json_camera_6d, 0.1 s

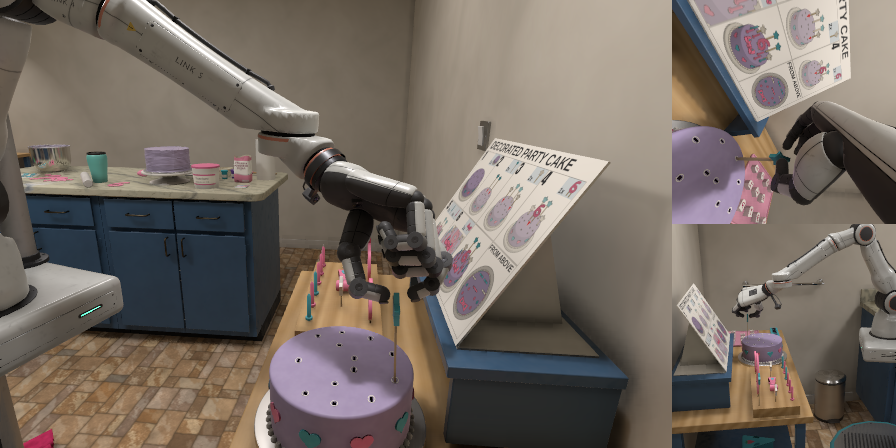R 81 101 489, 6 94 -35, 99 -9 -6, 8, tips 24 45 155, 25 88 157, 9 62 105, -14 57 93, -31 56 84. Camera 1306, 2 -96 -28
{"arm": {"position": [0.081, 0.101, 0.489], "rotation": [0.089, 0.342, 0.936, 0.994, -0.091, -0.062], "gripper": 0.008, "thumb": [0.024, 0.045, 0.155], "index": [0.025, 0.088, 0.157], "middle": [0.009, 0.062, 0.105], "ring": [-0.014, 0.057, 0.093], "little": [-0.031, 0.056, 0.084]}}

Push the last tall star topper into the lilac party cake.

{"arm": {"position": [0.078, 0.083, 0.494], "rotation": [0.088, 0.342, 0.935, 0.994, -0.090, -0.061], "gripper": 0.008, "thumb": [0.024, 0.046, 0.155], "index": [0.025, 0.088, 0.156], "middle": [0.008, 0.062, 0.105], "ring": [-0.014, 0.057, 0.093], "little": [-0.030, 0.056, 0.084]}}
